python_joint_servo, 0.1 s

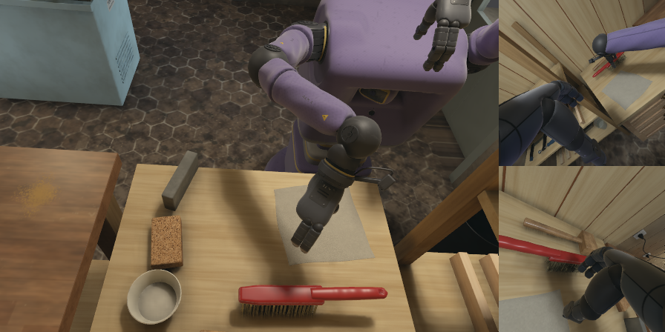R joints 124 29 -98 64 69 -87 70, 720 -289 123, 0 -2 -100, 80 -60 1, 58, tips 17 3 105, 26 77 107, 7 77 107. L joints 157 -2 -79 74 104 -104 79, 408 -72 333, 0 0 -100, -100 0 0, 83, tips 17 11 104, 26 -92 107, 7 -92 107. Torso joints 197. Camera 1003 -446 694, -60 5 -80, -2 100 7
right.servo_j([2.166, 0.505, -1.714, 1.123, 1.211, -1.525, 1.220])
right.gripper.move(0.058)
right.move_thumb(0.017, 0.003, 0.105)
right.move_index(0.026, 0.077, 0.107)
right.move_middle(0.007, 0.077, 0.107)
left.servo_j([2.749, -0.040, -1.385, 1.290, 1.814, -1.814, 1.387])
left.gripper.move(0.083)
left.move_thumb(0.017, 0.011, 0.104)
left.move_index(0.026, -0.092, 0.107)
left.move_middle(0.007, -0.092, 0.107)
torso.move(0.197)

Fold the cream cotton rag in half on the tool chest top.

right.servo_j([2.126, 0.523, -1.731, 1.152, 1.190, -1.485, 1.254])
right.gripper.move(0.035)
right.move_thumb(0.017, 0.016, 0.105)
right.move_index(0.026, 0.065, 0.107)
right.move_middle(0.007, 0.065, 0.107)
left.servo_j([2.748, -0.040, -1.385, 1.291, 1.814, -1.813, 1.388])
